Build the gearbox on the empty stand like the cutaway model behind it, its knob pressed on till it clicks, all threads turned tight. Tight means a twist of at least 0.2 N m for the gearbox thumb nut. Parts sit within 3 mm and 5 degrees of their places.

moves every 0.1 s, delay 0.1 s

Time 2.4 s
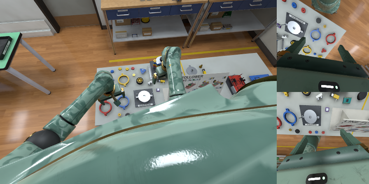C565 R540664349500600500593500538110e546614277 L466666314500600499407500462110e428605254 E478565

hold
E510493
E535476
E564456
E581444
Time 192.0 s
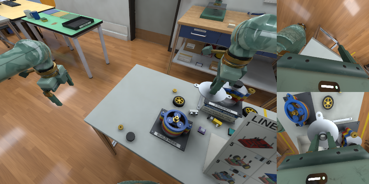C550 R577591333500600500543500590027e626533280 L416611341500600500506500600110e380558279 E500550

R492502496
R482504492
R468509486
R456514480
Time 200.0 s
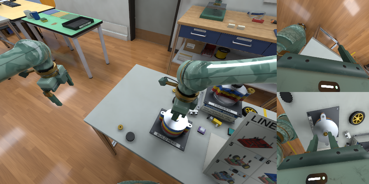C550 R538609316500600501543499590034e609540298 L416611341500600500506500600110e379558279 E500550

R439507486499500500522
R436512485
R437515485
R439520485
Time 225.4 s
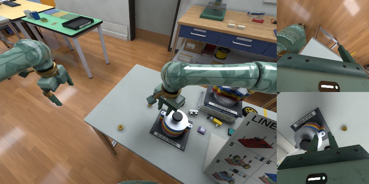C550 R531618325500600500423500564032e599552303 L416611341500600500506500600110e379558279 E500550

R500500500500441500500
R500500500500441500500
R500499500501442501500
R500500499501446501500
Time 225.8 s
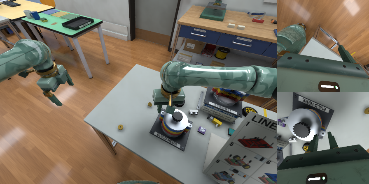C550 R531618325500600500401500484032e599556302 L416611341500600500506500600110e379558279 E500550

R500500499500466500500
R500499500500491500488
R500499500500522500500
R500500499500545500500
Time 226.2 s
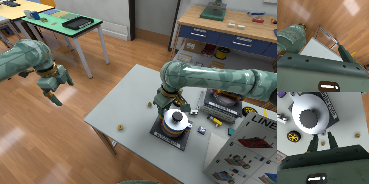C550 R531618325500600500421500438021e599559302 L416611341500600500506500600110e379558279 E500550

R500500499500556500500
R500500499500558500500
R500499500499558499500
R500499500499558499500e499493502
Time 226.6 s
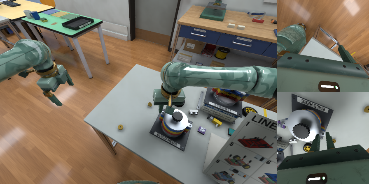C550 R531618325500600501400499508020e600555302 L416611341500600500506500600110e379558279 E500550

R500499500500558500500
R501500499500558500500
R501500499500558500500
R500500499499559499500
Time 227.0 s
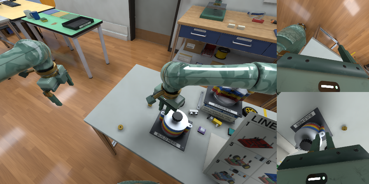C550 R531618325500600500440500580020e599552303 L416611341500600500506500600110e379558279 E500550

R500499500499558499500
R500499500500558500500
R500499499500558500500
R500499499500558500500
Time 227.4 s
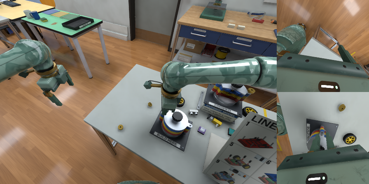C550 R531618325500600500512500599020e599547304 L416611341500600500506500600110e379558279 E500550

R500500499499558499500
R500500500499558499500
R500500500500558500500
R500499499500558500500
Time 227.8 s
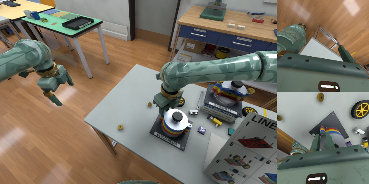C550 R531618325500600500588500547020e597542305 L416611341500600500506500600110e379558279 E500550

R500499499500558500500
R500499499500558499500
R500500499500558499500
R500499500500555500500
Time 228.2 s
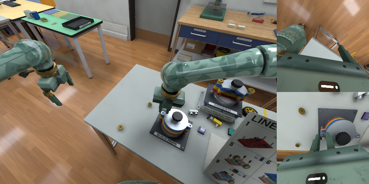C550 R531618325500600500594500465020e596537306 L416611341500600500506500600110e379558279 E500550

R501499500500535500500
R500499500500513500500
R500500499
hold
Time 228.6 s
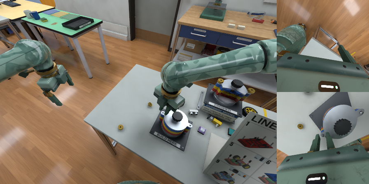C550 R531618325500600500563500422020e594534306 L416611341500600500506500600110e379558279 E500550

hold
R500500500
R500500500500496500512
R500500500500476500500
R500500499500455501500
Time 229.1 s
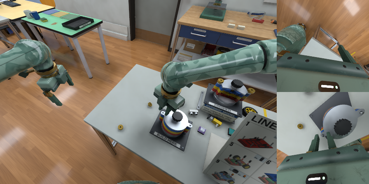C550 R531618325500600500564500423026e594534306 L416611341500600500506500600110e379558279 E500550

R500500499500444501500
R500499500500441501500
R500499500501441500500
R500500500501442500500
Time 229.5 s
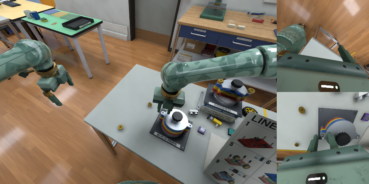C550 R531618325500600500599500488032e596539306 L416611341500600500506500600110e379558279 E500550

R500500499500442500500
R500500499500442500500
R500499500500442501500
R500499500500442501500
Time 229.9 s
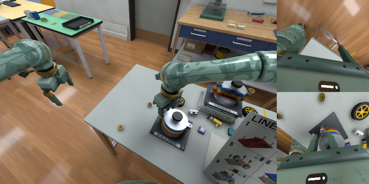C550 R531618325500600500574500567032e597543305 L416611341500600500506500600110e379558279 E500550

R500500500501442500500
R500500499501442500500
R500500499500441500500
R500499500500442500500
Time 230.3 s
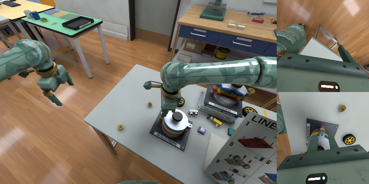C550 R531618325500600500498500600032e599548304 L416611341500600500506500600110e379558279 E500550

R500500500500443501500
R500500499500441501500
R500499500501442501500
R500499500501441500500
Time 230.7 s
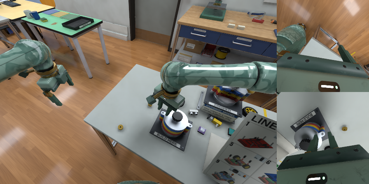C550 R531618325500600499423500564032e599552303 L416611341500600500506500600110e379558279 E500550

R500500500501442500500
R500500499500442500500
R500500499500442501500
R500500500500445501500
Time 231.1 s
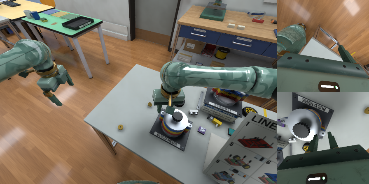C550 R531618325500600500401500484032e599557302 L416611341500600500506500600110e379558279 E500550

R501500500501465500500
R500499500501492500488
R500499499500522500500
R500500499500546500500
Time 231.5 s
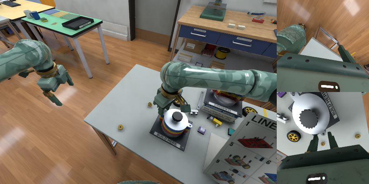C550 R531618325500600500421500438030e599559301 L416611341500600500506500600110e379558279 E500550

R500500500500556500500
R500499500500559500500
R500499500499558500500
R500500499499558500500
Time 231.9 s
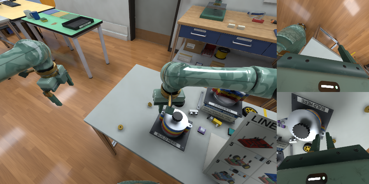C550 R531618325500600501400500508020e599555302 L416611341500600500506500600110e379558279 E500550

R500500499500558499500
R500499499500559499500
R500499500500558500500
R500499500500558500500
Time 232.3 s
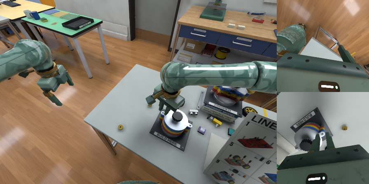C550 R531618325500600500441500581020e599551304 L416611341500600500506500600110e379558279 E500550

R501500499499559500500
R500499499499559500500
R500499499500558499500
R500500499500558499500
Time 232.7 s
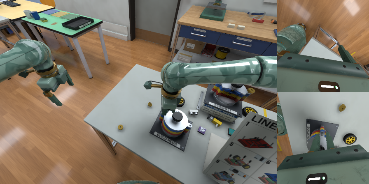C550 R531618325500600500511500599020e598546304 L416611341500600500506500600110e379558279 E500550

R500500500500557500500
R500499500499558500500
R500499500499559500500
R500500499500559500500e498492501
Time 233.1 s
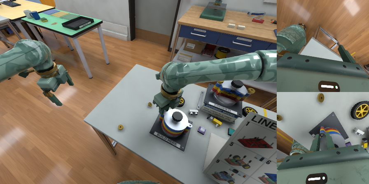C550 R530618325500600500588500548020e597541305 L416611341500600500506500600110e379558279 E500550

R500500499500558500500
R501499499500558500500
R501499499499559499500
R500499499499554499500
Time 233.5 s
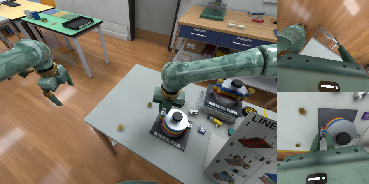C550 R531618325500600500593501464020e596537306 L416611341500600500506500600110e379558279 E500550

R500500500500534500500
hold
R500500499500502500500
hold
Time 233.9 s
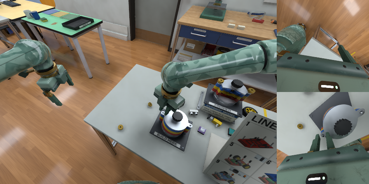C550 R531618325500600500563500423020e595534306 L416611341500600500506500600110e379558279 E500550

R500499500
hold
hold
R500500499500496500512
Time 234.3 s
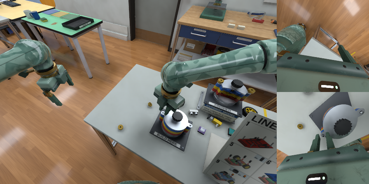C550 R531618325500600500563500422020e594534306 L416611341500600500506500600110e379558279 E500550

R500500499500476500500
R500500500501455501500
R500500500501444501500
R500500500500441500500
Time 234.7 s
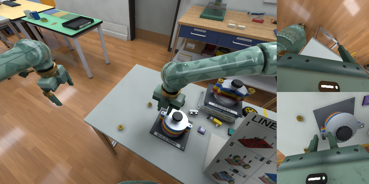C550 R531618325499600500590501457032e595536306 L416611341500600500506500600110e379558279 E500550

R500500499500442500500
R500499499500442500500
R500499500500442501500
R500500500500442501500
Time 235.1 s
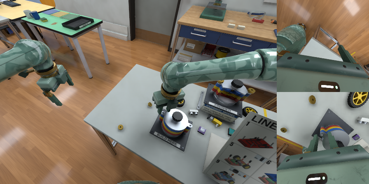C550 R531618325500600500592500540032e597541305 L416611341500600500506500600110e379558279 E500550

R500500500501441500500
R500499499501441500500
R500499499500442500500
R500500500500442501500
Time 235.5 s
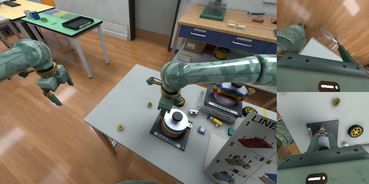C550 R531618325500600500529500596032e598546305 L416611341500600500506500600110e379558279 E500550

R500500500500442501500
R500500500501441500500
R500500499501442500500
R500500499500442500500
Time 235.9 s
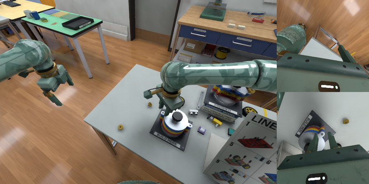C550 R531618325500600500447500585032e599550304 L416611341500600500506500600110e379558279 E500550

R500499500500442501500
R500499500500442501500
R500499500501442501500
R500500500501442500500
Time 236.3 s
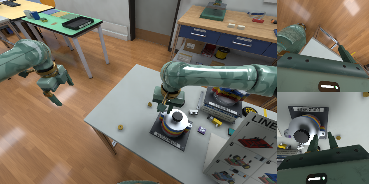C550 R531618325500600500401500516032e599554303 L416611341500600500506500600110e379558279 E500550

R500500499501442500500
R500500499500446500500
R500500500500465500500
R500499500500491500488
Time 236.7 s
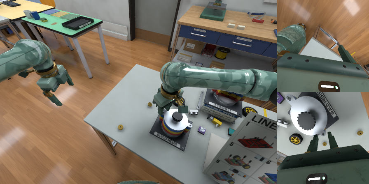C550 R531618325500600500420500440032e599559302 L416611341500600500506500600110e379558279 E500550

R500499499500522500500
R500500499500546500500
R500500500500556500500
R501500500500558500500
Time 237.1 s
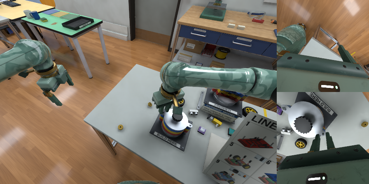C550 R530618325500600500403500476020e599557302 L416611341500600500506500600110e379558279 E500550

R501499500500558500500
R500499499500558500500
R500499499500558499500
R500500499499558499500
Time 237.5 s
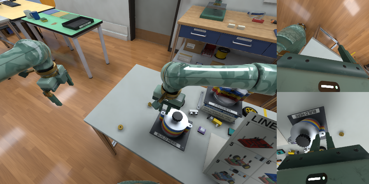C550 R531618325500600500419499558020e599553303 L416611341500600500506500600110e379558279 E500550

R500500500499558500500
R500499500500559500500e499493501
R500499499500558500500
R500499499500557500500
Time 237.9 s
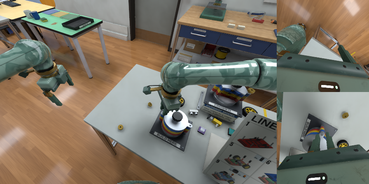C550 R531618325500600500491500600020e599549304 L416611341500600500506500600110e379558279 E500550

R500500499499558499500
R500500500499558499500
R500500500500558500500
R500499499500559500500
